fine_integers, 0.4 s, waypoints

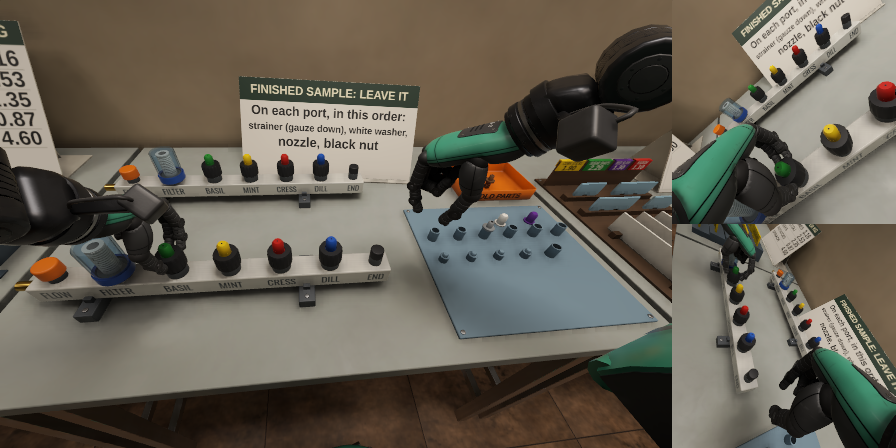R 369 -258 172, 0 0 -100, 82 57 0, 13, tips 15 27 124, 15 66 126, 7 43 74, -10 40 66, -22 39 59. L 463 117 90, -1 -2 -100, -96 29 1, 29, tips 14 -26 124, 24 -70 125, 6 -69 125, -10 -43 56, -22 -42 51. Base. Head -19 36. Camera 150 -27 408, 67 -26 -69, -32 -95 5
36889,-25815,17177,-14517,-27816,30,1283,1525,2697,12433,1485,6616,12571,666,4344,7367,-1006,4010,6580,-2176,3931,5938,46289,11742,9047,18666,-25027,128,2869,1370,-2587,12388,2366,-7003,12537,557,-6908,12468,-1004,-4261,5583,-2169,-4157,5118,0,0,0,-3304,6198

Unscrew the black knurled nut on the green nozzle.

36804,-25926,17149,-14514,-27816,6,1327,1510,2701,12433,1486,6572,12568,660,4353,7387,-1015,4045,6583,-2157,3955,5923,46195,11471,9015,27305,-15252,-21,1386,2123,-5989,10992,2162,-5076,11926,557,-5108,11768,-1055,-4212,5602,-2111,-4125,5145,-12,-1,-2,-3302,6198
